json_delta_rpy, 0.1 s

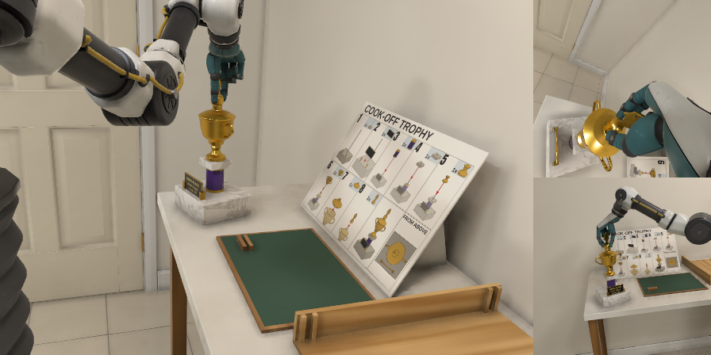R 676 -330 276, 0 0 -100, 100 1 0, 18, tips 21 31 125, 19 67 125, 3 61 126, -10 42 62, -21 40 55. Base. Camera -458 -440 498, 94 -1 -34, 1 -100 6

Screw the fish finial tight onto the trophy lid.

{"arm": {"grip": 0.16, "thumb": {"thumb_x": 0.3, "thumb_y": -10.7, "thumb_z": 3.0}, "index": {"index_x": -0.4, "index_y": 6.7, "index_z": 1.4}, "middle": {"middle_x": -2.1, "middle_y": 5.3, "middle_z": 1.5}}}
